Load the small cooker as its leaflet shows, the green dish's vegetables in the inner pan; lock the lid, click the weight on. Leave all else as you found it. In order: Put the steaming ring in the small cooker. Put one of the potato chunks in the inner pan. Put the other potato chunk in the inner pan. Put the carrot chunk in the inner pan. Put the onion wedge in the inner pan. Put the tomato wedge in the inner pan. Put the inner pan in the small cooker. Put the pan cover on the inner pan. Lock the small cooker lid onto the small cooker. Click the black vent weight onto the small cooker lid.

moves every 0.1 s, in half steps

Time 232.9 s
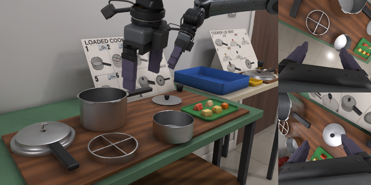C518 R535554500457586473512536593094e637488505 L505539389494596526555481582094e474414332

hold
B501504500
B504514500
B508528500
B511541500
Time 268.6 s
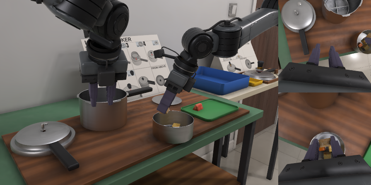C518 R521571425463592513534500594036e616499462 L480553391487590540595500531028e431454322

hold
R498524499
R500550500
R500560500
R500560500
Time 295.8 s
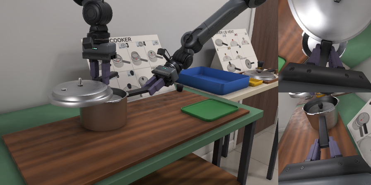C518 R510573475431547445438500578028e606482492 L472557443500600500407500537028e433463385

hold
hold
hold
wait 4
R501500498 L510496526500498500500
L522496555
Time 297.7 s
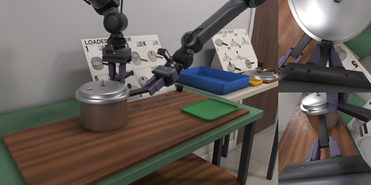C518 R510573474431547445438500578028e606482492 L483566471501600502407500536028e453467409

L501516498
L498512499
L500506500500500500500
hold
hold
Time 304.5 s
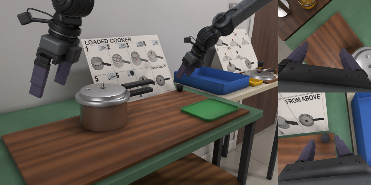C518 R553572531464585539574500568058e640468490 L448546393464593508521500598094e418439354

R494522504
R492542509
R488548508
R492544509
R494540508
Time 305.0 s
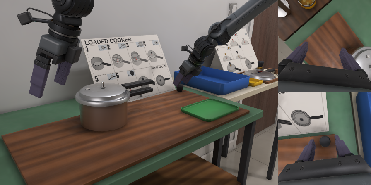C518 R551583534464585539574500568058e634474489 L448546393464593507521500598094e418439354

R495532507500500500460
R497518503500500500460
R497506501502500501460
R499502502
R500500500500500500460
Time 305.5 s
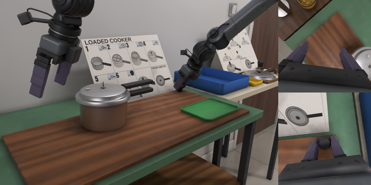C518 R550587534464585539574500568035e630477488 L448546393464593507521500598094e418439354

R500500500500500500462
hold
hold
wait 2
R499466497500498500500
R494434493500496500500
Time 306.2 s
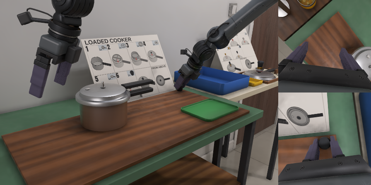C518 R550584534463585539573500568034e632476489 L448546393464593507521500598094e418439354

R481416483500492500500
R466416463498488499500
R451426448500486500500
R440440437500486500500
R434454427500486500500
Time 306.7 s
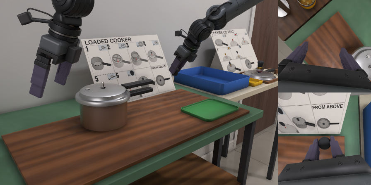C518 R540563523460585535566500576034e637468492 L448546393464593508521500598094e418439354

R430462426500486500500
R431468424500486500500
R429474423499486502500
R430478421499486502500
R430480421500486500500
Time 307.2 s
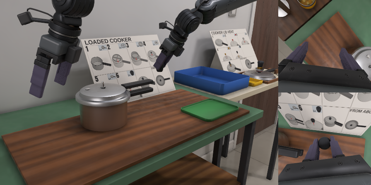C518 R521555501455584529555500584034e629475491 L448546393464593507521500598094e418439354

R427482422500486500500
R428484420500486500500
R429486419500486500500
R428486420500486500500
R430488421500486500500
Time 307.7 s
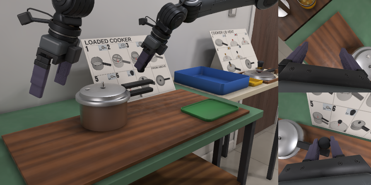C518 R501551479452584523543500590034e612484488 L448546393464593507521500598094e418439354

R430488421500486500500
R430488421500486500500
R428488420500486500500
R428488420499486502500
R432486422499486502500e429518462
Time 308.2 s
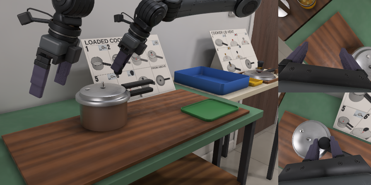C518 R481547457449584517530500595034e591491482 L448546393464593507521500598094e418439354

R443488436500488500500
R456490450498490499500
R476494474
hold
R501500498
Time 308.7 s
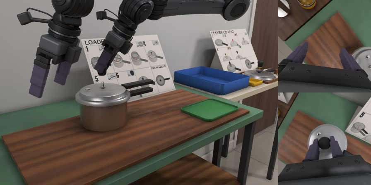C518 R472545446448585512524500597034e581493475 L448546393464593507521500598094e418439354

hold
R500500500
R502512501
R503526499
R503526499502500501500
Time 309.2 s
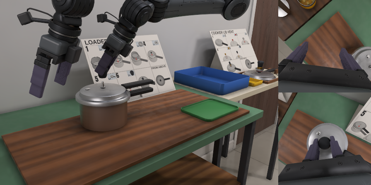C518 R472547445448585512524500597034e581493476 L448546393464593508521500598094e418439354

R501520498
R500516500
R500514500
hold
hold
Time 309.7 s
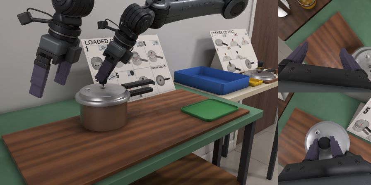C518 R472553445448584513524500597034e580492477 L448546393464593508521500598094e418439354

hold
R500508500
R500518500
R500520500
R500516500
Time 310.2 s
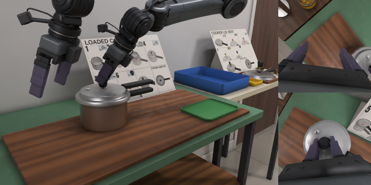C518 R472555445447584513524500597034e580491477 L448546393464593508521500598094e418439354

R503520499
R503526499
hold
hold
R503518499
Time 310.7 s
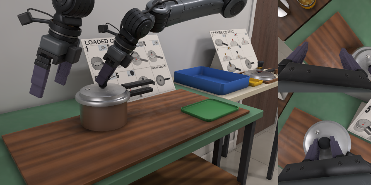C518 R472555445447584513524500597034e580491478 L448546394464593508521500598094e418439354

R503510499
R503504499
R503498499
R503496499
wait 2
R503498499
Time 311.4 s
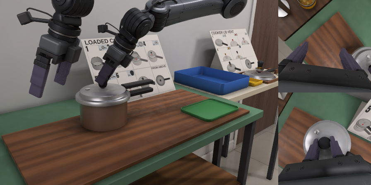C518 R472555445447584513524500597034e580491478 L448546393464593508521500598094e418439354

R503500499501500498522
hold
hold
hold
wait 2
R500496500
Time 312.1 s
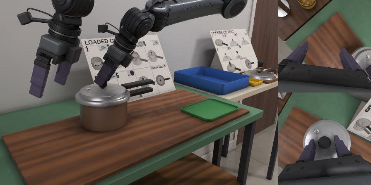C518 R472555445448584513524500597056e580491478 L448546393464593508521500598094e418439354

R507476499
R515452496498500499539
R529440493498498499500e534514491
R544438493501494498500
R564454493502490496500
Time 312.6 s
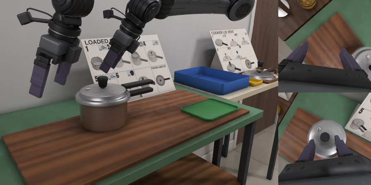C518 R479543444448585511521500598065e587494476 L448546393464593508521500598094e418439354

R579474493500488496500
R591488492499488497500
R589496491499488497500
R575496494500490496500
R555496494
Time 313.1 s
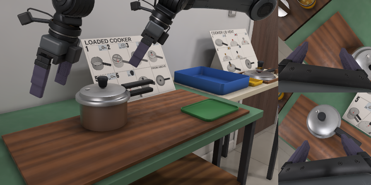C518 R501538442450586506511500599094e606493478 L448546394464593508521500598094e418439354

R528498497501498498500e527496499
Re511502494
hold
hold
hold
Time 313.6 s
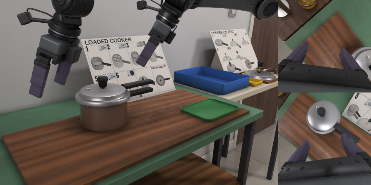C518 R505538442450587505510499600094e609492478 L448546393464593508521500598094e418439354

hold
hold
hold
hold
hold
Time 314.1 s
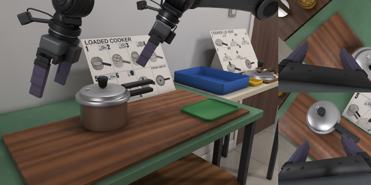C518 R505538442450587505510499600094e609492478 L448546393464593508521500598094e418439354

hold
hold
hold
hold
hold
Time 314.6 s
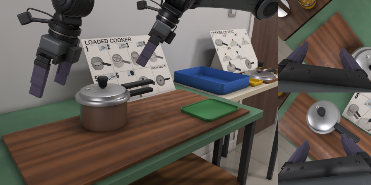C518 R505538442450587505510499600094e609492478 L448546393464593508521500598094e418439354

done
